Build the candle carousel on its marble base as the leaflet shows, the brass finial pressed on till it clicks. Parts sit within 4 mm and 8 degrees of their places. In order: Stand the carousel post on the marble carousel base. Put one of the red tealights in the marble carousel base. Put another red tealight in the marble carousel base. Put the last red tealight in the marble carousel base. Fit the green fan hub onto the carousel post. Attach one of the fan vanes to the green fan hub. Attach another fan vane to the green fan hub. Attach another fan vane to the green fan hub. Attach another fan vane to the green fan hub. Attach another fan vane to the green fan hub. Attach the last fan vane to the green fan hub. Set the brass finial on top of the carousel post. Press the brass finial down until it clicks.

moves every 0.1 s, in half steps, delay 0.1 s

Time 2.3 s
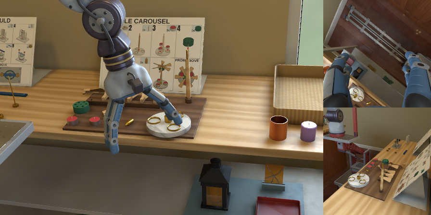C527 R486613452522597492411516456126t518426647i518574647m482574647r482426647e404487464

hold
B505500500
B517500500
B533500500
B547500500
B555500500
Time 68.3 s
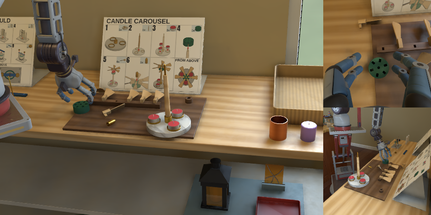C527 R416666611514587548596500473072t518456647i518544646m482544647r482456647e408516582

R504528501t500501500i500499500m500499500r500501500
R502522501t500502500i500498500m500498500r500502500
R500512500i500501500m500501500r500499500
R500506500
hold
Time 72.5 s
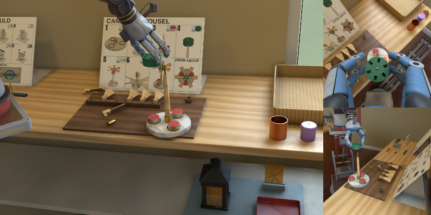C527 R490612566541587528557500418053t518466647i518534646m482535646r482465646e427475523

Rm500494500r500506500
hold
hold
hold
R509498508m500494499r500507499
R521500515
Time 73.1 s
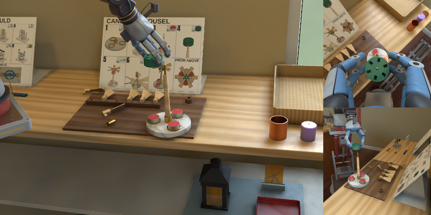C527 R491612567541587528557500418053t518466647i518534646m482535647r482465647e427476523

R532500522
R536500523
R528504519
R518508513
Rm500493498
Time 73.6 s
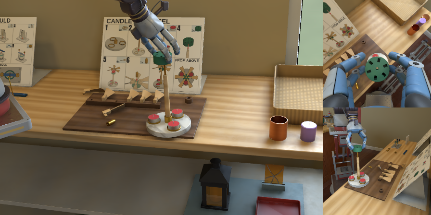C527 R499613572541587528557500418053t518466647i518534646m482535647r482465647e431479526

hold
R500500500r500507498
hold
hold
R500502500m500493499r500507499
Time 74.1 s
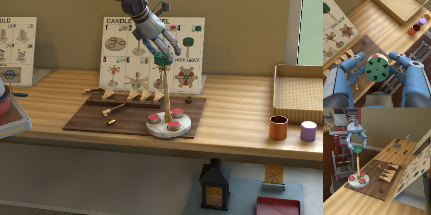C527 R499613572541587528557500418053t518466647i518534646m482535646r482465646e432479526

R500506500
R500508500r500508499
R500508500
R500508500
R500508500m500493500
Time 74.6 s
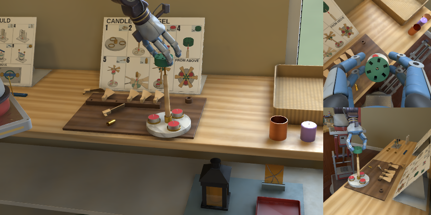C527 R499615572541587528557500418053t518466647i518534646m482535646r482465646e433480527

R500508500
R500508500
Rm500492499r500508500
hold
hold
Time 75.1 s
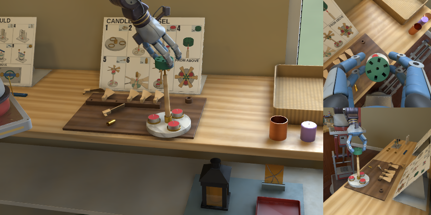C527 R499617572541587528557500418053t518466647i518534646m482535647r482465647e434481527

hold
R500512500
R500524500
R500530500m500491498r500507498
R498528499
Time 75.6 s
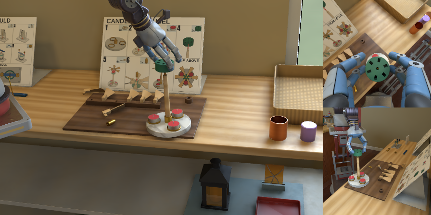C527 R499620572541587528557500418053t518466647i518534646m482535647r482466647e435482528

R498522499
R500512500t500498500i500502500m500494499r500506499
R500506500t500495500i500505500m500498499r500503499
Rt500493500i500507500m500501499r500499499
Ri500506500m500502500r500498500
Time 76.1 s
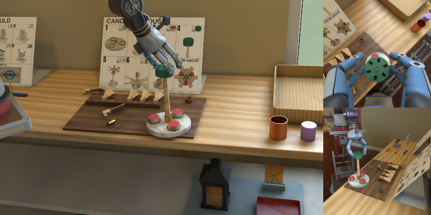C527 R499624572541587528557500418061t518461647i518538646m482536646r482464646e438485530

Rm500503500r500497500
Rm500504500r500496500
Rm500505500r500496500
hold
hold
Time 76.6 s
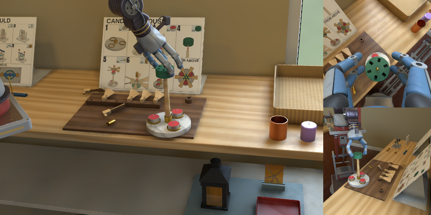C527 R499624572541587528557500418067t518458647i518542646m482541646r482459646e438485530

Rr500499500
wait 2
R500482500
R497462497t500502500i500498500m500498500r500502500
R482448487t500505500i500495500m500495500r500505500
R463450476t500508500i500491500m500491500r500509500
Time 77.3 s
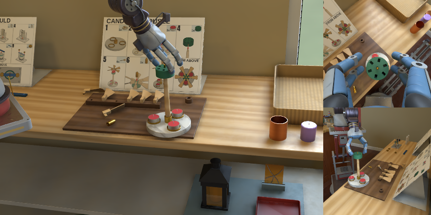C527 R498619571541587528557500418066t518459647i518541646m482541646r482460646e434481527

R436476461497498500500t500510500i500489500m500489500r500511500
R418508454493492502500t500511500i500489500m500489500r500511500
R418528464483472501500t500504499i500495499m500495499r500505499
R428530480476452500500t500501500i500499500m500500501r500500501
R439530498473440498500t500502500i500498500m500499500r500501500
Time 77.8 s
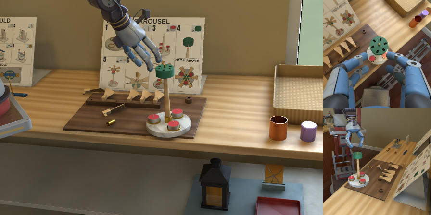C527 R482617563539588527564496423040t518472647i518528646m482528646r482472646e426475524

R447528510474436496500i500497500m500497500r500503500
R452526519474436496500t500506498i500491498m500491498r500509498
R456526523477436496500t500501500i500499500m500498500r500502500
R461528527478436495500i500501501r500499501
R465530528478436495500t500498501
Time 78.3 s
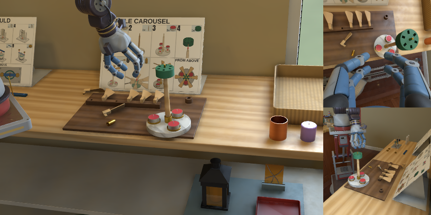C527 R467625566526593524595479478033t518475646i518524646m482524646r482476646e426478531

R470530532480436493500
R471532533481436494500
R474534536481436494500
R477536533483434496500
R477536533484434494500
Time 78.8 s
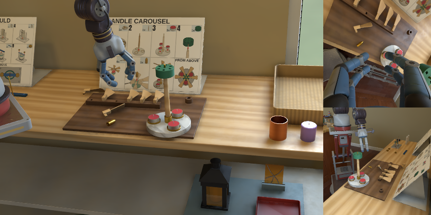C527 R459633574518596520589475538036t518474646i518526647m482525646r482474647e428484541

R479536534484434494500
R480538536484434494500
R480540536487434494500
R479540534487434494500
R480540536487434494500
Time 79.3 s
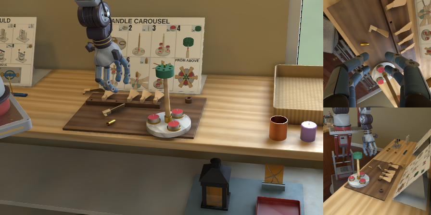C527 R454643583513598516549480585036t518474646i518526647m482525646r482474647e429493552

R482540537488434495500
R482542540490434497500
R482546543490434497500
R481548544490434497500
R479550546491438498500
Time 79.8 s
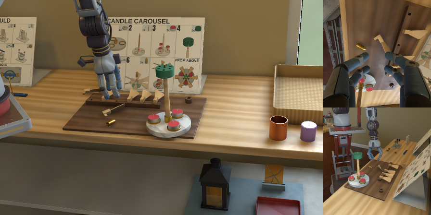C527 R449655593510599511491490599036t518474646i518526647m482525646r482474647e428504564

R481548544493444499500
R487536534494458500500
R492520519498472499500
R496508507498486499500
R497504503
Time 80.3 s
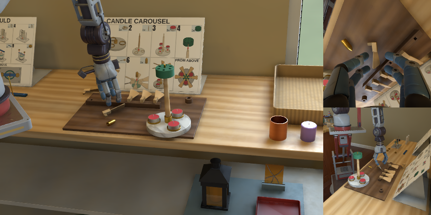C527 R445664601507599510454495588036t518474646i518526647m482525646r482474647e427512570

hold
R500500500
hold
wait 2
R504512498500498500500
R508526497t500501500i500498500m500499500r500502500
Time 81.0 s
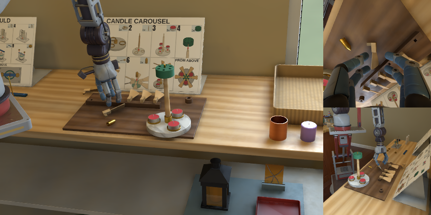C527 R445664602507599509453495588036t518474646i518526647m482525646r482474647e427512571

R511536496
R508536497t500504499i500493498m500494499r500507498
R504532501t500501500i500499500m500500501r500501500
R502526501i500499500m500500501r500501500
R500514500t500503499i500495499m500495499r500505499
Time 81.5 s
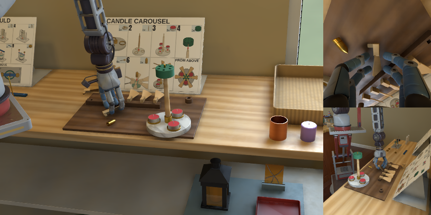C527 R447673601507599509452495588030t518476646i518522646m482524647r482478646e430520574

Rt500501500i500500501m500499500r500499500
Rt500501500i500498500m500497499r500502500
Ri500500501m500500501r500500501
Rt500503500i500496500m500496500r500504500
Ri500495500r500504500
Rt500504501i500495500m500495500r500504500
Rt500503500i500495500m500496500r500504500
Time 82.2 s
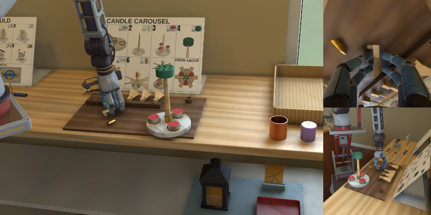C527 R447674601507599509452495588020t518480646i518517646m482518646r482483646e430520574

Rt500504500i500495500m500496500r500504500
Rt500505500i500495500m500495500r500504500
Ri500495500r500504500
Rt500499500i500500499m500495500r500504500
Ri500500499m500495500r500504500
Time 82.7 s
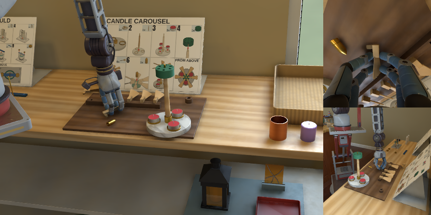C527 R447674601507599509452495588012t518485647i518512648m482511646r482488646e430520574

Rm500495500r500505500
Rm500499500r500502500
Rt500504499i500495498m500495498r500504498
R500502500499500502500t500507498i500491497m500492496r500508496
hold
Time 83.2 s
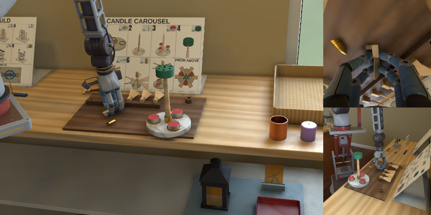C527 R447674601507599509452495588012t518484646i518512646m482509647r482491647e430520574

hold
R500500500
hold
hold
R500482500
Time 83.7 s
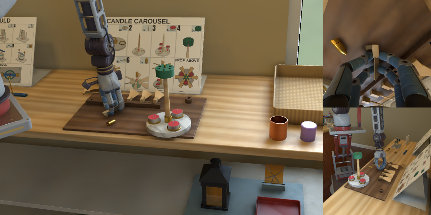C527 R447674601506599509452495588010t518485646i518511646m482508646r482492646e430520574

R500462500
R502446501
R506442500
R514428496
R524412494501500498500
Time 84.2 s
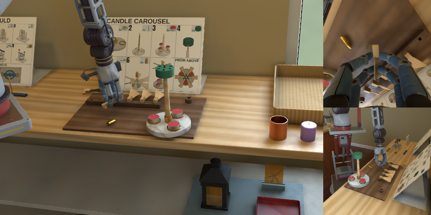C527 R448662601506599509452495588010t518485646i518511646m482508646r482492646e428509568

R532396490512508492500
R538386490524516487500
R537382487537524481500
R540382487545528478500
R540384484552526476500
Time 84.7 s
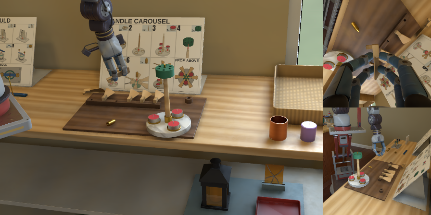C527 R457634599519594527463481591010t518485646i518511646m482508646r482492646e422486548

R540384484556520477500i500491496r500506497
R538384483561514478500
R540388481564512481500
R544404470566512488500
R549426455566514496500
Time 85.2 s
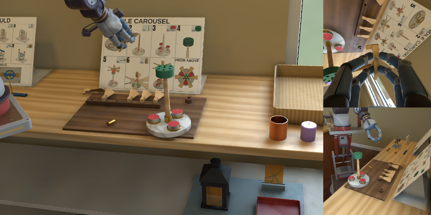C527 R468603595542563565470442576010t518485646i518511646m482507646r482491646e420474529

R560476433563518506500m500495498
R570522415559520517500
R578550409560520522500
R576556407560520522500
R577560410560518519500
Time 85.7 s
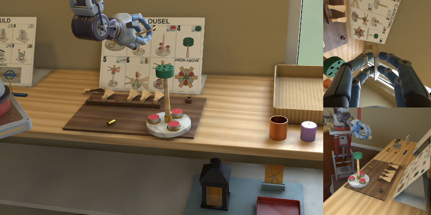C527 R483600579549531582487410542010t518485646i518511646m482507646r482491646e444486523

R575560412558516515500
R573560420550514509500
R566556438540510503500
R549542473523506501500
R530526505
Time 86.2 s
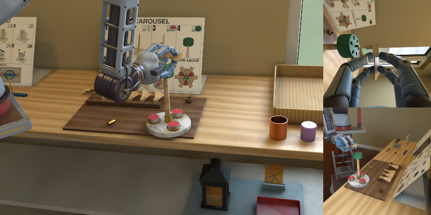C527 R504614558558496581501400495010t518485646i518511646m482507646r482491646e477523508

R515512516
R509508508500500500500
hold
hold
hold
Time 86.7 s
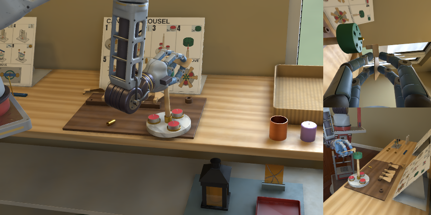C527 R507616560558495581501400493010t518485646i518511646m482507646r482491646e477525510

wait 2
R500502500
R502506501
R502510501
R502512501i500491496r500505498
R502510501
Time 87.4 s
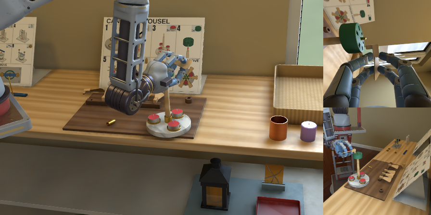C527 R507618560558496581501400494010t518485646i518511646m482507646r482491646e477526510

R502508501
hold
R501504498
R500504500
R500506500
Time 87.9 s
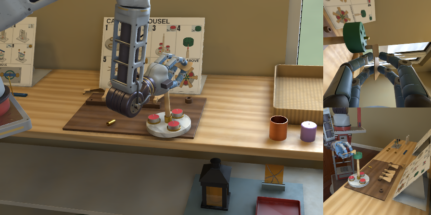C527 R507620560558495581501400494010t518485646i518511646m482507646r482491646e478529510

hold
R500504500
R500506500
R500510500
R500510500
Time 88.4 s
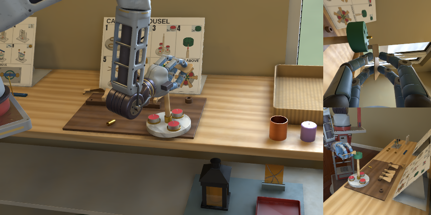C527 R507621560558495581501400494010t518485646i518511646m482507646r482491646e479530510

R500510500
R500508500t500506498m500496499
R500506500
R500504500
hold
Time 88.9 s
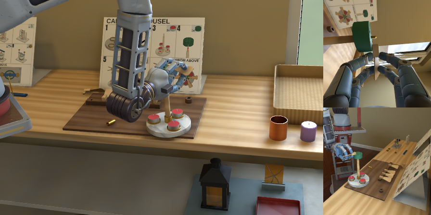C527 R507623560558495581501400494010t518485646i518511646m482508646r482491646e480532511

hold
Rt500505498i500492497r500505499
Rt500502499i500497498m500498499r500502499
Rt500499500i500501500m500501500r500500499
Rr500499500
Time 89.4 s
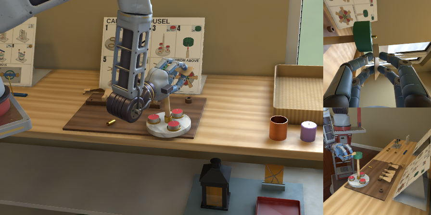C527 R507623560558495581501400494012t518485646i518512646m482508646r482491646e480532511

Rt500499500m500501500r500499500
Rt500499500i500501500m500501500r500499500
Rt500498500i500502500m500503500r500498500
Rt500494500i500507500m500507500r500493500
Rt500492500i500509500m500513500r500489500
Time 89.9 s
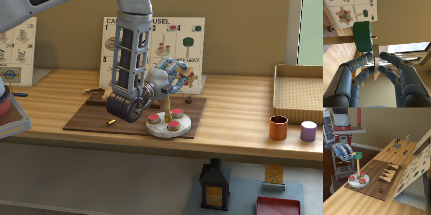C527 R507623560558495581501400494018t518481646i518515646m482512646r482487646e480532511

Rt500495500r500490500
hold
Rt500501500
hold
hold
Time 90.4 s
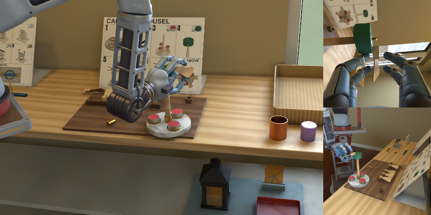C527 R507623560558495581501400494030t518477646i518522646m482523646r482478646e480532511

hold
R489500485
R478498471
R473492458
R466482460t500498500i500502500m500502500r500498500
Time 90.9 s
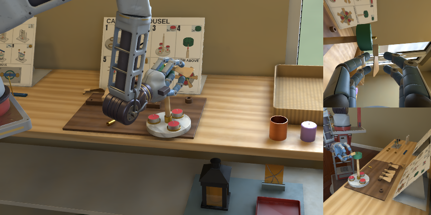C527 R504623555558496581501400494029t518477646i518523646m482523646r482477646e480532506

R457462482495496503500t500497500i500503500m500503500r500497500
R447446516487490510500i500503500
R439438550478484513500m500502500
R435438573473480514500
R433442585470478511500
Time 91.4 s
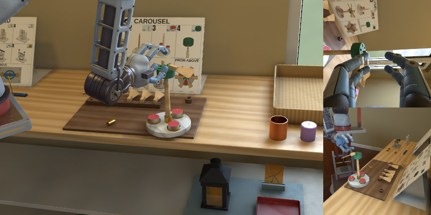C527 R489610561550512586509401508035t518474646i518526646m482526646r482475646e469509509

R432446589467476508500
R434454593465476507500
R434462596464478506500
R436476600461480506500
R436486606461482506500
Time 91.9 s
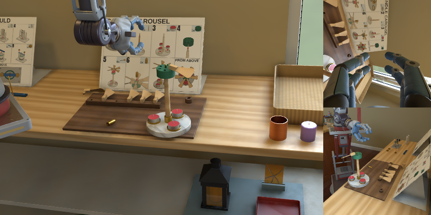C527 R471600585531542585510409541036t518474646i518526646m482526646r482474646e437481523

R439498608461486506500
R440510607461488506500
R442524605458492506500
R443536604457498508500
R441548597457500508500
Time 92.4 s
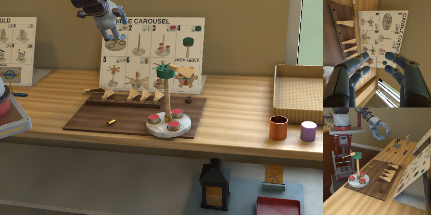C527 R455605613521571567510431571036t518474646i518526646m482526646r482474646e416476537

R442560590455502506500
R441572581453502502500
R441580576453502499500
R440586567454504498500
R442592561459508496500
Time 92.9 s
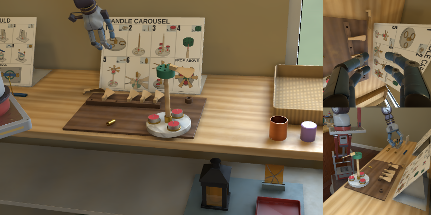C527 R442622631521591536512461591036t518474646i518526646m482526646r482474646e409486556

R442596556461512496500
R446600551466512497500
R446602548471512497500
R448600545477510496500
R448594542486504498500
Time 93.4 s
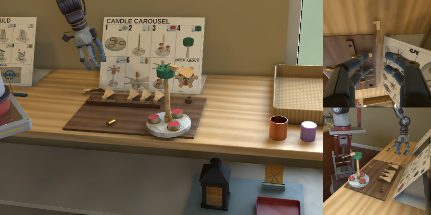C527 R426650646526597501522493597036t518474646i518526646m482526646r482474646e398518585

R455584538
R467562527500498500500
R480540517
R491520508
hold
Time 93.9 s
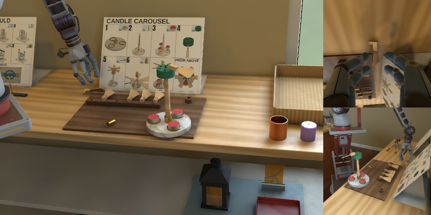C527 R418665652526596499522495597036t518474646i518526646m482526646r482474646e394533592

R499500502
hold
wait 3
R507498495498500499500
R512496492
R509496492
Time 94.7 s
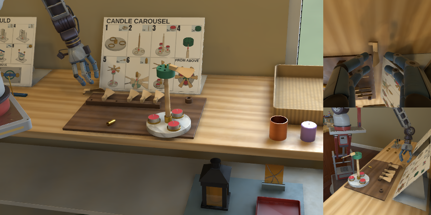C527 R419665651527596498522496598036t518474646i518526646m482526646r482474646e394533592

hold
hold
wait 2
R500500500501500498500
hold
hold
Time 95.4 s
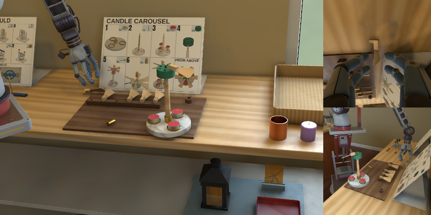C527 R420665651527596499522495598036t518474646i518526646m482526646r482474646e395532591

hold
R503514500
R506528500t500501500i500499500m500498500r500501500
R506538500m500499500
R504536498t500504499i500493499m500493499r500506499
R503534500t500501500i500499500m500499500r500501500
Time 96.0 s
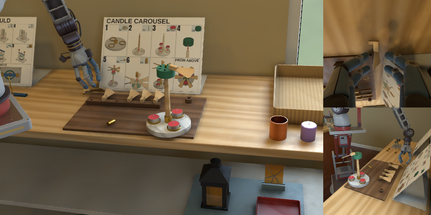C527 R420669651527596499522495597034t518475646i518525646m482525646r482475646e395536592

R504526501i500499500m500499500r500501500
R503516500t500504500i500495499m500495499r500505499
Rt500506499i500492498m500492498r500508498
Ri500492498
Rt500499500i500502501m500502501r500498501
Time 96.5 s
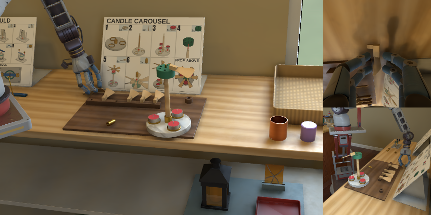C527 R421675651527596499522495597020t518481646i518517645m482517645r482483645e396540594

Rt500501501i500501502m500501502r500499502
Rt500502501i500499502m500499502r500501502
Rt500503501
Rt500504500i500495500m500495500r500505500
Rt500505500i500495500m500495500r500505500
